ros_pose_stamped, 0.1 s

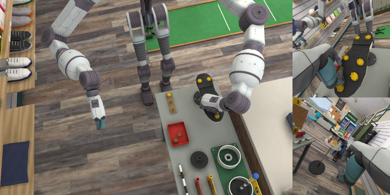R 663 -415 991, 37 -7 -93, 93 -7 37, 13, tips 24 35 134, 26 82 136, 9 54 93. L 698 136 934, -2 -2 -100, 69 73 -3, 6, tips 19 -37 134, 28 -74 136, 9 -54 83. Base. Camera 1260 -234 2255, -48 5 -88, 25 97 -8
right_pose: {position: {x: 0.6634, y: -0.4146, z: 0.9913}, orientation: {x: 0.723, y: 0.665, z: 0.113, w: 0.151}}
right_gripper: {position: 0.0130}
right_thumb: {thumb_x: 0.0245, thumb_y: 0.0345, thumb_z: 0.1336}
right_index: {index_x: 0.0256, index_y: 0.0818, index_z: 0.1357}
right_middle: {middle_x: 0.0087, middle_y: 0.0541, middle_z: 0.0927}
left_pose: {position: {x: 0.6981, y: 0.1359, z: 0.9337}, orientation: {x: -0.369, y: -0.929, z: 0.012, w: 0.008}}
left_gripper: {position: 0.0063}
left_thumb: {thumb_x: 0.0192, thumb_y: -0.0375, thumb_z: 0.1338}
left_index: {index_x: 0.0278, index_y: -0.0740, index_z: 0.1360}
left_middle: {middle_x: 0.0088, middle_y: -0.0543, middle_z: 0.0831}
base: {forward: 0.0000, left: 0.0000, turn_left: 0.000}

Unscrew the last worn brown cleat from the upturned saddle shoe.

right_pose: {position: {x: 0.6639, y: -0.4145, z: 0.9920}, orientation: {x: 0.723, y: 0.665, z: 0.113, w: 0.152}}
right_gripper: {position: 0.0133}
right_thumb: {thumb_x: 0.0244, thumb_y: 0.0346, thumb_z: 0.1337}
right_index: {index_x: 0.0255, index_y: 0.0809, index_z: 0.1356}
right_middle: {middle_x: 0.0087, middle_y: 0.0541, middle_z: 0.0925}
left_pose: {position: {x: 0.7003, y: 0.1356, z: 0.9317}, orientation: {x: -0.168, y: -0.986, z: 0.021, w: 0.002}}
left_gripper: {position: 0.0000}
left_thumb: {thumb_x: 0.0280, thumb_y: -0.0668, thumb_z: 0.1174}
left_index: {index_x: 0.0325, index_y: -0.0465, index_z: 0.1167}
left_middle: {middle_x: 0.0088, middle_y: -0.0542, middle_z: 0.0801}
base: {forward: 0.0001, left: -0.0001, turn_left: -0.001}
